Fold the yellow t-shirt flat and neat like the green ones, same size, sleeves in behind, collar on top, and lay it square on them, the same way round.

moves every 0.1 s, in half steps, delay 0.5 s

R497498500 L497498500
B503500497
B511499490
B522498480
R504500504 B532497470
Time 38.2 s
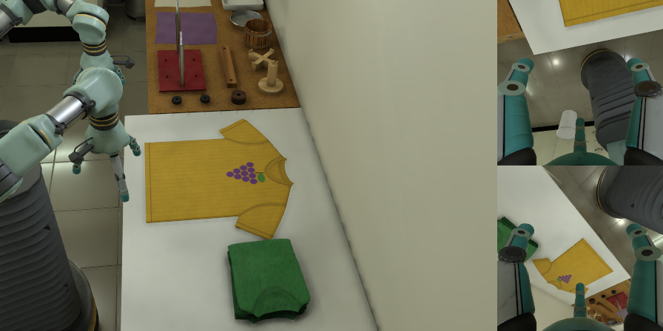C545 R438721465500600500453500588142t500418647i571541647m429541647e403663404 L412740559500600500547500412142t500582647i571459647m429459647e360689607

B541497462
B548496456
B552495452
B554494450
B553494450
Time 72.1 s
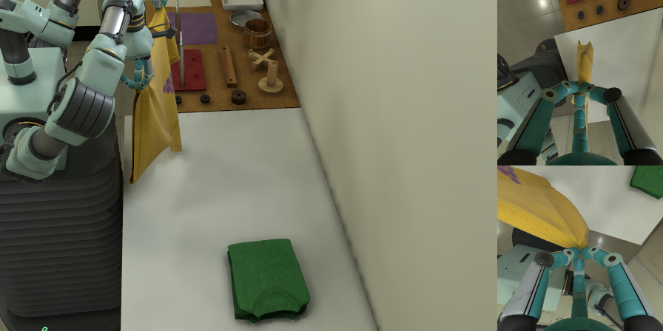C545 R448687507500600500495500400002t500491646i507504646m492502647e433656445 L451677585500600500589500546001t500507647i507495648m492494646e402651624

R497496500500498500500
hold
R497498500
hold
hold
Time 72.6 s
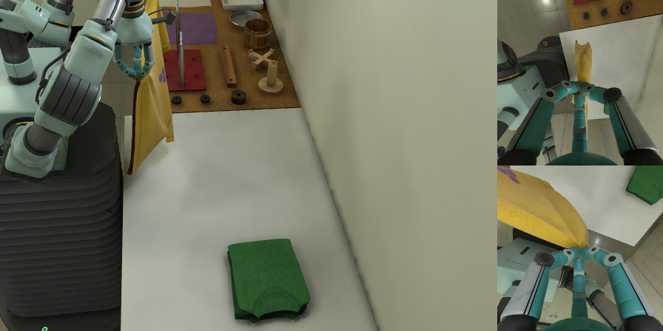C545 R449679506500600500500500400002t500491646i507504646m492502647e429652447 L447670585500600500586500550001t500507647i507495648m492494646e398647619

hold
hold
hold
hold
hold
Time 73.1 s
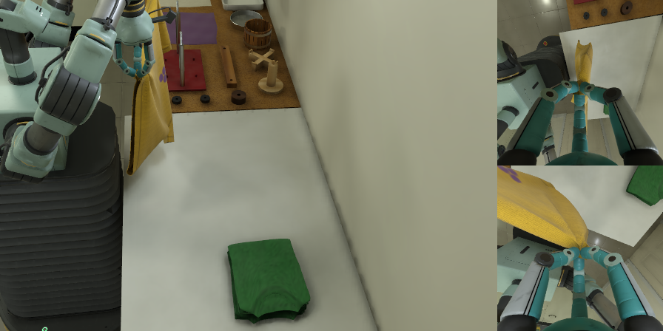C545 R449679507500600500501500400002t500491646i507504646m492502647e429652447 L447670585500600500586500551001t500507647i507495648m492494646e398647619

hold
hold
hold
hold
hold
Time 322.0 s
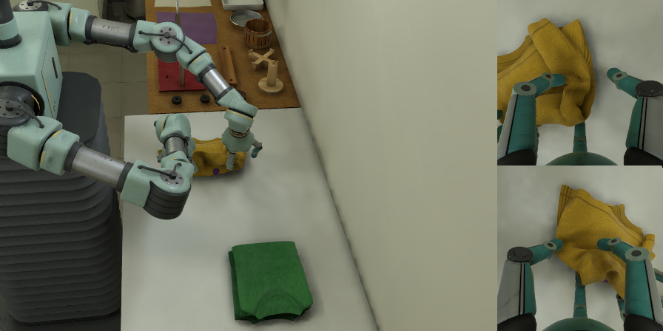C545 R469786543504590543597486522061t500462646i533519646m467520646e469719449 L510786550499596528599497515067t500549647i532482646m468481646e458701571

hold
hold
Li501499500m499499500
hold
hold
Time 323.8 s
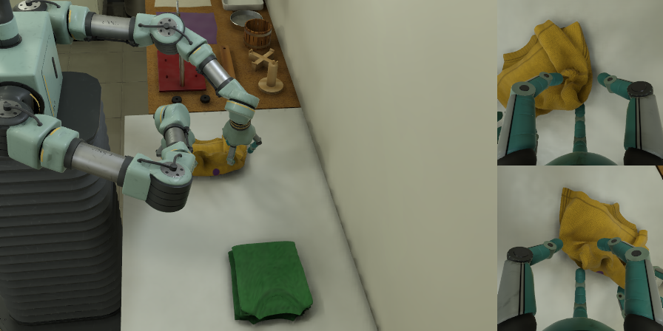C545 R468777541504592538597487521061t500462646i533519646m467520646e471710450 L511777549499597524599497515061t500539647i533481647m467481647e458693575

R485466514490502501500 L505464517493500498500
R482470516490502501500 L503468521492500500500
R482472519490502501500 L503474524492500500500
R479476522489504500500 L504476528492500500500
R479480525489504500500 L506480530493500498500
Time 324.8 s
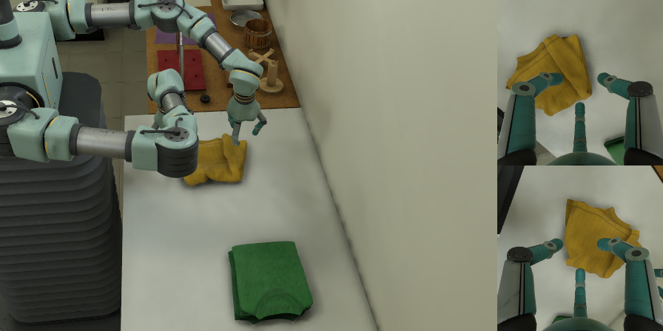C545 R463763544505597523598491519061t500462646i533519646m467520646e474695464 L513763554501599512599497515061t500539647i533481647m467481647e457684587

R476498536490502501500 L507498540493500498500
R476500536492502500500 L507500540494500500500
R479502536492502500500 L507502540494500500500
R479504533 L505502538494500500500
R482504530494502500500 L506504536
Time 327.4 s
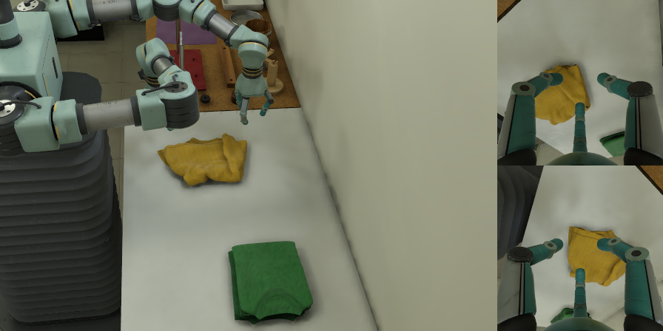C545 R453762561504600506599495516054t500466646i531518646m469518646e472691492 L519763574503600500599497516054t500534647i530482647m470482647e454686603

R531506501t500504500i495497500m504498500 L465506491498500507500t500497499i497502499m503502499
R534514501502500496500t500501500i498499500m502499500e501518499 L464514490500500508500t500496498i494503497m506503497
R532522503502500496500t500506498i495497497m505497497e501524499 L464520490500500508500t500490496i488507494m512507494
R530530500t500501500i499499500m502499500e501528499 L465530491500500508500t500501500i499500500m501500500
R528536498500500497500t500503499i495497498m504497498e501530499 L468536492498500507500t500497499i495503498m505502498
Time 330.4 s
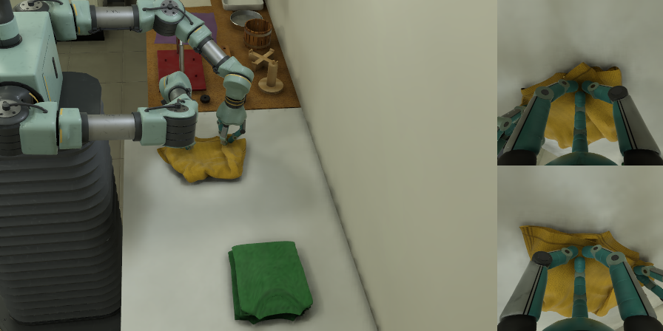C545 R469791567509599507598490516009t500488647i510506647m489506646e469710497 L502791575489599498598511516009t500512646i510494647m489494647e453702609

R495496518 L495496518
R495496515 L494496517
R495498515 L495496515m501500500
R495498515 L495498515
R497498514 L495498513
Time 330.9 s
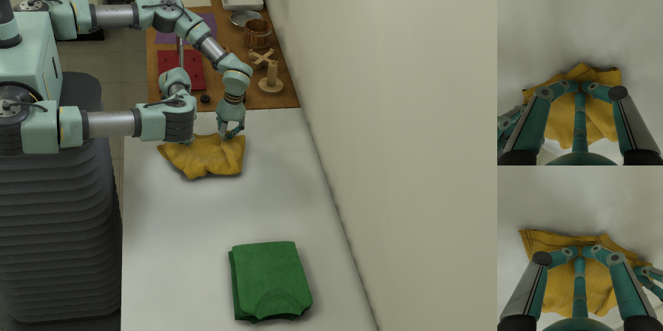C545 R468791572509599507598490516009t500488647i510506647m489506646e468711502 L501791579489599498598511516009t500512646i510494647m489494647e451701612

R497496511 L495498513
R495496510 L495498510
Lm499500500
R499498501
hold
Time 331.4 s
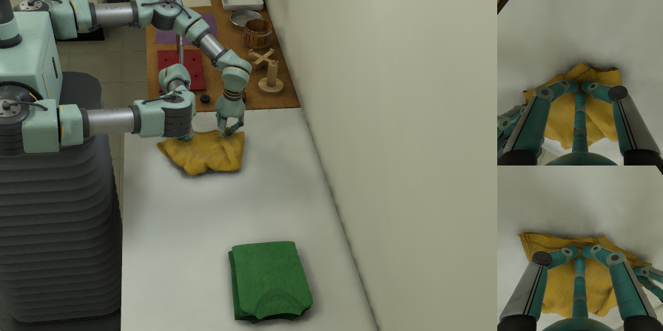C545 R467791576509599507598490516009t500488647i510506647m489506646e466711506 L500791584489599498598511516009t500512646i510494647m489494647e450701615

hold
hold
R496488498t500492500i507504500m493505500 L499488499t500509500i508496500m492495500
R494478497497500500500t500488500i511506500m490507500e500496500 L499478499500500497500t500513500i514493499m487492500
R493468495m491506500e501488501 L500468500499500496500i512493500m486492500
R490466495496500501500 L501466499499500496500t500505500i506497500m493496500
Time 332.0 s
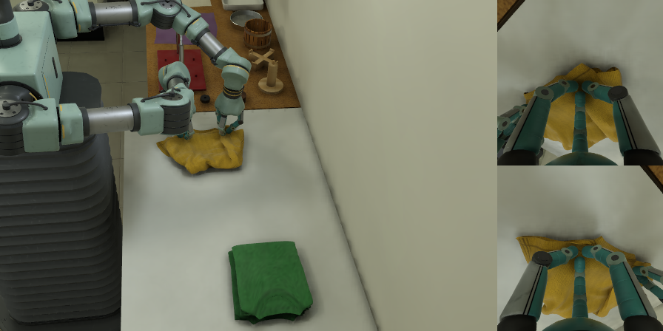C545 R467791578509599507598490516009t500488647i510506647m489506646e466711507 L500791585489599498598511516009t500512646i510494647m489494647e450701616

R490464495 L504464499499500496500i501499500m499500500
R485464495497500503500i501501500 L504466499499500496500i499500500m502501500
R482466492497500503500 L508466500499500496500
R479468492496500504500 L510470502499500496500
R476474489 L513472502499500496500
R474476489496500501500 L515476502499500496500
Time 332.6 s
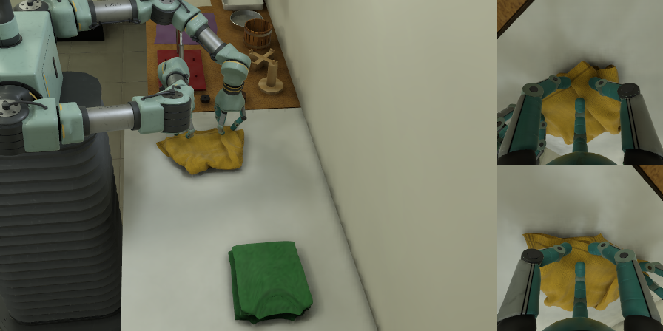C545 R466786578509599505598490516032t500476647i521512647m480512646e466707508 L501786586491600498598509516036t500524646i522487646m476486646e449697618

R469482487496500501500 L518480502499500496500
R467486487494500503500 L520486504499500496500
R465490486 L521490505500500494500
R464494484497500503500 L521494505500500494500
R464498484497500503500 L522498504499500496500
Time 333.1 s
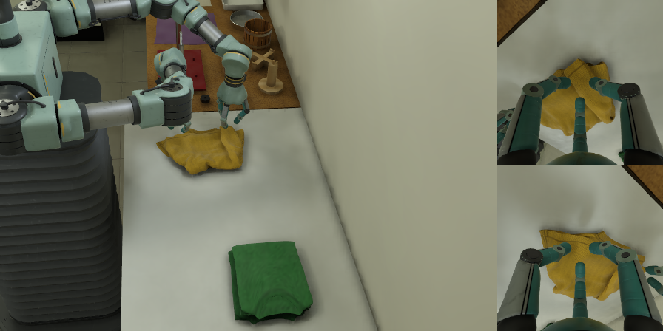C545 R462780577507600503598493517033t500476647i521512647m479512646e467703508 L504780586494600497599506515034t500524646i521487646m478487646e448694619

R465502486 L521502505499500496500
R468502486496500501500 L520502504
R472504488 L515502502499500496500
R481502491 L508500500
hold
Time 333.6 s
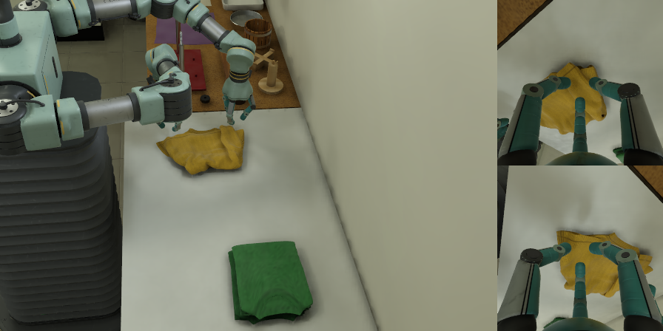C545 R455778574505600500598495517033t500476647i521512647m479512646e466701508 L509778588498600496599503515034t500524646i521487646m478487646e449694617

hold
hold
R497496497499494501500t500501500i499499500 L500498497t500497500i497502500m503502500
R497496497499488501500m501499500 L502498496t500497499i497502499m503502499
R497496494500478500500 L503496494499500501500t500492497i491506496m510505496
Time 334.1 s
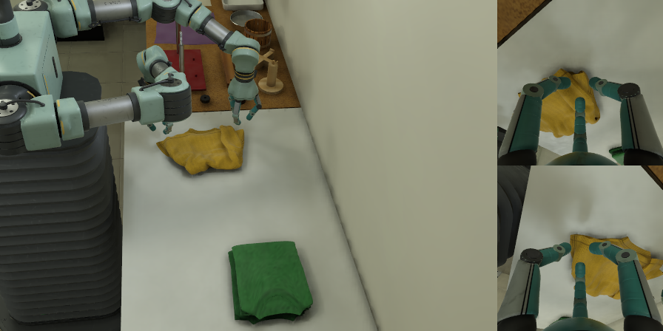C545 R449779572505600497599496517033t500476647i521512647m479512646e466701509 L513779589500600495599501515034t500524646i521487646m478487646e450696615

R495498491500468500500 L506496495t500499500i499501500m501501500
R495502488500460500500e503500492 L507500496497500503500t500495498i493504497m507504497
R495508488497456500500e502502496 L509506495497500503500t500502502i503498502m497499502
R495516488497456500500 L509514495497500503500t500497499i496502499m504502499
R493524490497458500500 L509524495497500503500t500504501i504498502m496498502
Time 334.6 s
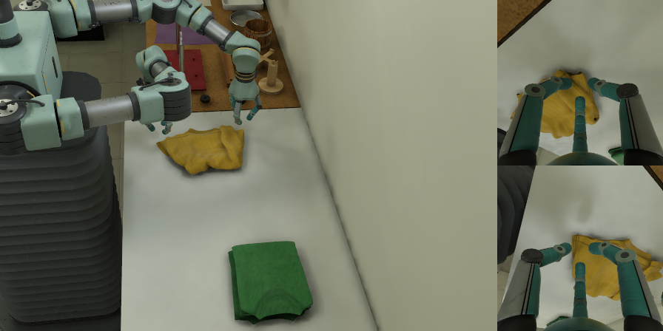C545 R449779571504600497597497523031t500477647i521512647m480512646e466701509 L514779589500600494599501515025t500520645i518490645m482490645e450697614

R495528491500464500500 L506530497t500502501i503498502m497498502
R495532491500472500500 L504532496
R496536493500484500500 L499536496
R497536497 L499534496499500499500
R499534499 L496532498
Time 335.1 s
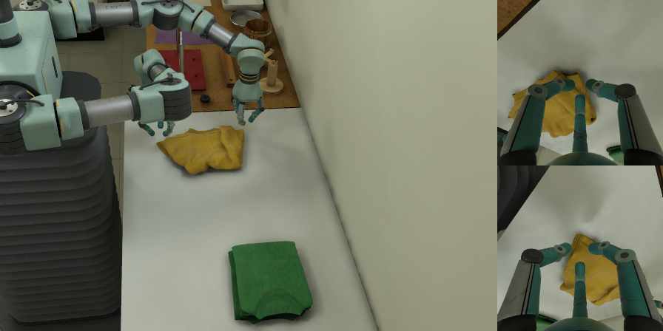C545 R448782569505600497585497553031t500477647i520511647m480512646e466700508 L516782588498600492599504515019t500518645i515492645m485492645e452701610

R497530500 L496528498
R497522497 L494520497
R499514499 L496512498
L496504498
hold
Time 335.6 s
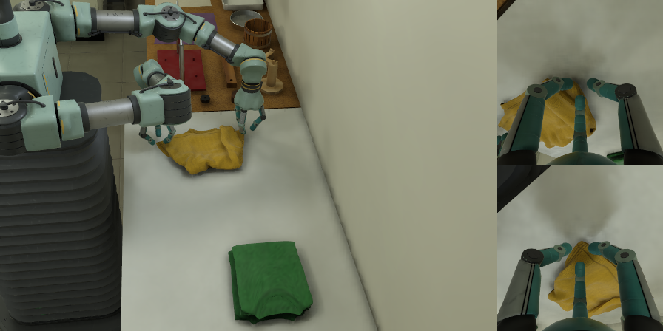C545 R448790569505600498577497564031t500477647i520511647m480512646e466705509 L518790588497600491599504515026t500521646i518489647m482490647e453707606

hold
hold
hold
R500498497t500505500i496498500m504498500 L496498496t500495500i496503500m504503500
R502498496 L497498494
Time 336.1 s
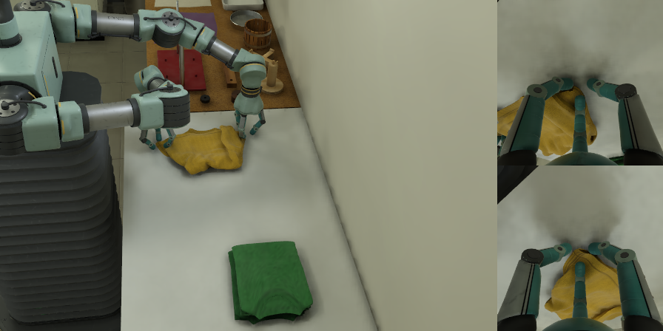C545 R448793569506600498577497564031t500477647i520511647m480512646e465707509 L518793588498600490599504515026t500521646i518489647m482489647e453710604

R503498494t500505500i495498500m504498500 L499500493t500495500i495503500m504503500
R503498494t500505500i495498500m504498500 L499500493t500495500i495503500m505503500
R503498494t500505500i495497500m504498500 L499500493t500495500i495503500
R504498496t500505500i495497500m504497500 L499500493t500495500i495503500m504503500
R504500496t500505500i495497500m504497500 L499500493t500495500i495503500m504503500
R504500496t500505500i495497500m504497500 L499500493t500495500i495503500m504503500
Rt500505500i495497500m505498500 L499500493t500495500i494503499m504503500
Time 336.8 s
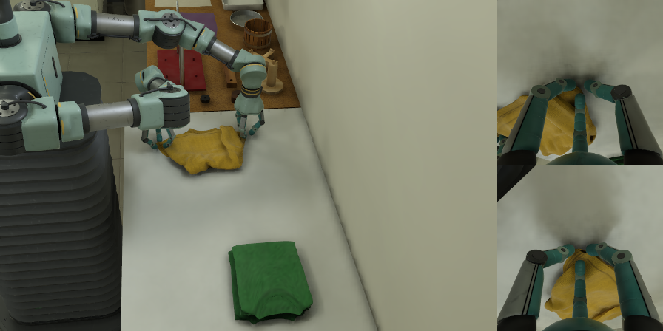C545 R448793568506600498577497564020t500483647i515509647m484509646e466707508 L518793587498600491599504515014t500515647i513493647m486492647e453710603

R504500496t500506500i495497500m505498500 L499500493t500495500i493503499m505503500
Rt500506499i494497499m505497499 L499502493t500495500i493504499m506503500
Rt500507499i494496499m505497499 Lt500494499i496502498m502501499
Rt500503498i497498498m506496499 Lt500493497i489506494m509506495
Rt500505498i496497498m503498499 Lt500487493i481510489m516510490
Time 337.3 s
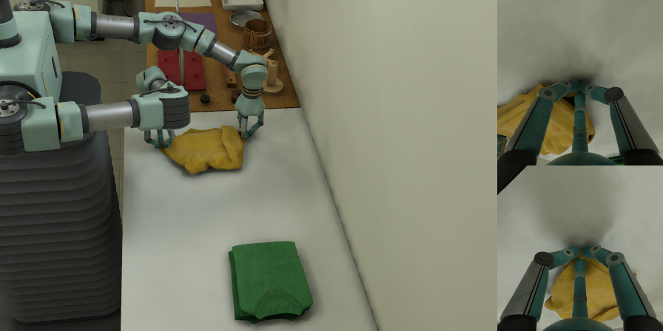C545 R449793568506600498577497564006t500490647i509505647m490506647e466707508 L519793586498600491599504515002t500507647i509496648m491494647e454711601

Rt500512494i487493492m511494493 Lt500483489i475514483m523514484
Rt500518491i479489487m518490488 Lt500482489i473514482m524514483
Rt500521488i475486483m522487484 Li474514481
Ri475486483
hold
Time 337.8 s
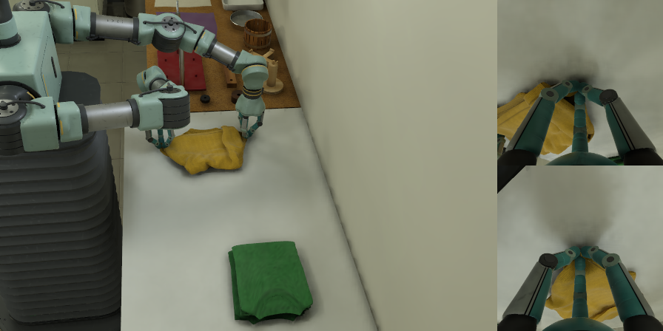C545 R450793568505600498577497564003t500491648i509504648m492505648e466707508 L519793585498600491599504515000t500504648i508496649m492495648e454711600

hold
R499494496500502500500 L497496497
R499486496500504500500 L500488497
R497476497500508500500 L502478496500500497500
R496470496501510499500 L502470496502500496500
R495466494501510499500 L499462496
R495464494501510499500e505488493 L500462494502500496500
R493464493500512500500 L503460492500500494500
R495462491500514500500 L503462489
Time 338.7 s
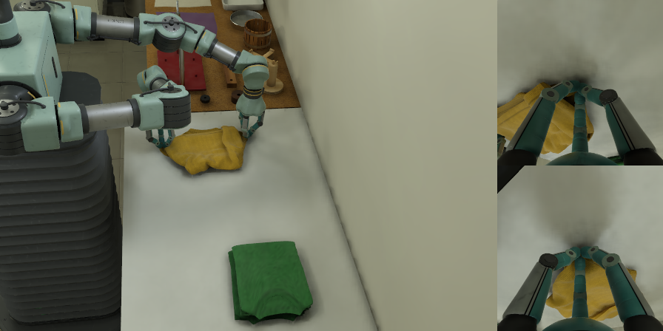C545 R450792568505600497579498562001t500492648i507504648m492505647e466706507 L520792585498600491599504515000t500503647i508496649m492495648e454710600

R496462490500514500500 L503460489502500496500
R495460488501512499500 L502460487502498496500
R493464487501512499500 L503462486
R492464486500512500500 L503462486499500496500
R493468487500512500500 L504466483500500497500
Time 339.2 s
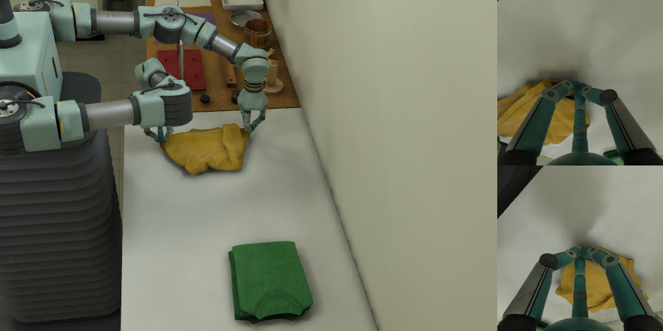C545 R449784566506600497584497554001t500493648i507504648m492504647e467702506 L521784584501600491599500515000t500503647i508496649m492495648e454704603

R493470487500510500500 L503468486502500496500
R495474488500508500500 L503472486502500496500
R495476488500508500500 L500476489
L499484490
hold
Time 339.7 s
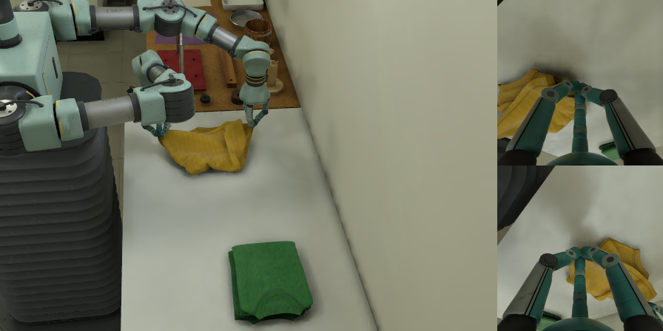C545 R448776564506600497589496546001t500493648i507504648m492504647e469697503 L523776582504600492599497516000t500502647i508496649m492495648e454699604

hold
hold
hold
L496496498
hold
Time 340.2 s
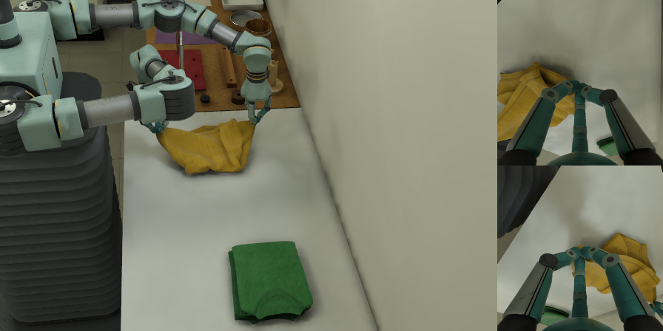C545 R447772563506600497591496542001t500493648i507505648m492504647e469694502 L524772580506600492599495516000t500502647i508496649m492495648e454696603

hold
L493502504
L491508511499500501500
L489516518498500504500
L489520521497500506500
L486524521497500506500
L486528521497500506500
L486530521497500506500
L487532518497500506500
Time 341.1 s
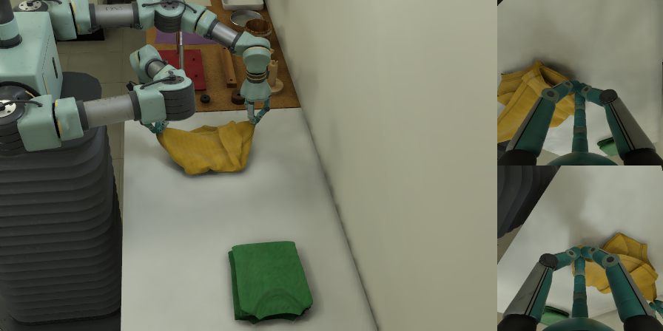C545 R448772563506600497591496542001t500493648i507505648m492504647e469694502 L524774581505600491599497516000t500502647i508496649m492495648e454698604

L487534515497500506500
L487532512497500506500
L487532509497500506500
L488530508497500506500
L490526504
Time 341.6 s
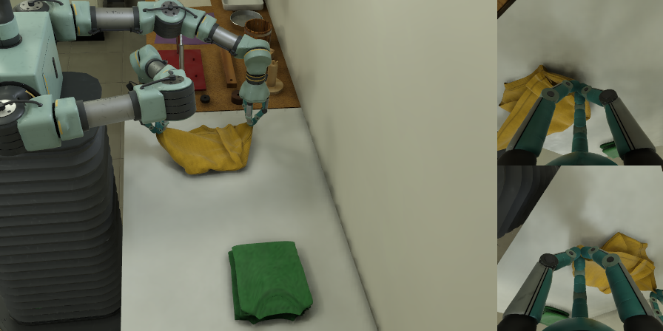C545 R448773563506600497591496542001t500493648i507505648m492504647e469694502 L522781587500599489599502516000t500502647i508496649m493495648e454703604

L490520501497500503500
L490510498
hold
L490498498
hold
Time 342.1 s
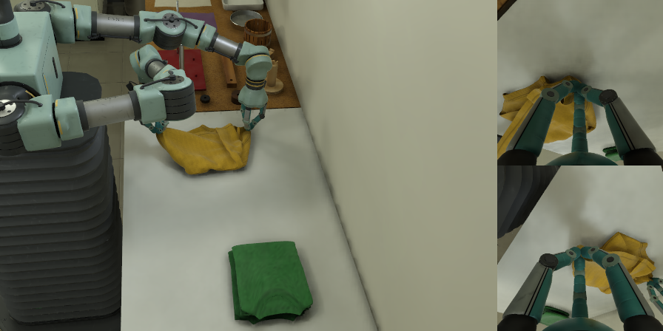C545 R448773563506600497591496542001t500493648i507505648m492504647e469694502 L520789589496599486599507516000t500502647i508496649m493494648e454711599

L490496498
hold
hold
hold
hold
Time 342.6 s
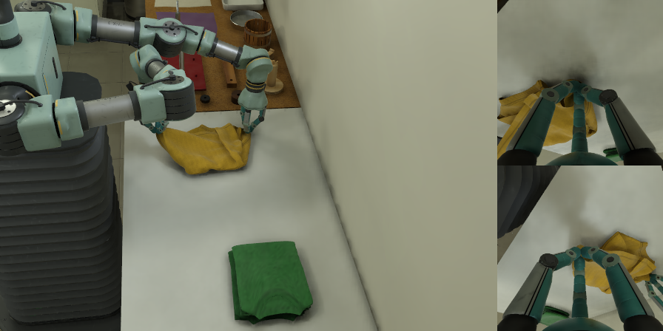C545 R448772563506600497591496542001t500493648i507505648m492504647e469694502 L520791589495599485599507515000t500502647i508496649m494494648e454713597

Lt500486491i476513483m521514485
Lt500497495i487507490m510508491
Lt500514499i504497496m494498497
Lt500519500i513492498m486493499
Lt500518502i513490500m485492501
Li510493501m490494501
Lm496498501
hold
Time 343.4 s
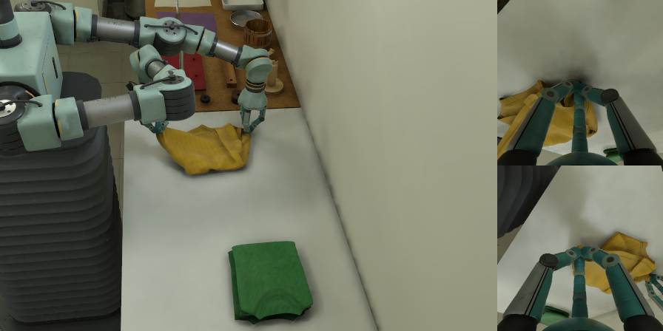C545 R448773563506600497591496542001t500493648i507505648m492503647e469694502 L520791589495599485599507515000t500506645i509497647m492495646e454713598

hold
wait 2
L492486497
L493474498503502500500
L492464500
L489462500503500500500
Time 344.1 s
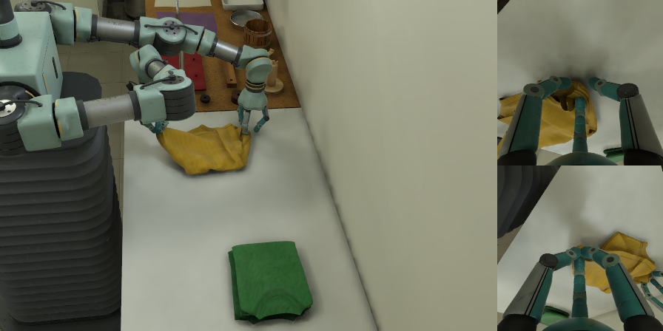C545 R448773563506600497591496542001t500493648i507505648m492503647e469694502 L520791589495599485599507516032t500524647i521488646m479488647e454713598

L487460501503500500500
L484460501503500500500
L482458501503500500500
L477460499503500500500
L475464499503500500500
L472468499504500499500
